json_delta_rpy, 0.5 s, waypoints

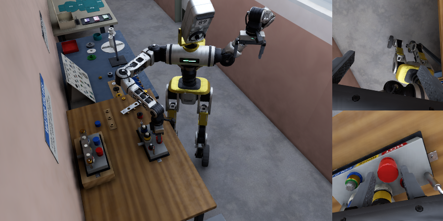R 491 -140 945, 0 0 -100, 95 31 1, 44. L 274 296 1380, 0 0 -100, 0 -100 0, 110. Base. Camera 1439 65 2097, -71 -12 -70, -14 99 -3

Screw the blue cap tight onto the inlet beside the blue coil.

{"right": {"position": {"x": -16.5, "y": -59.9, "z": 55.6}, "rotation": {"roll": -0.1, "pitch": 0.2, "yaw": 26.7}, "grip": 0.53}, "left": {"position": {"x": -0.3, "y": 0.1, "z": 0.0}}}
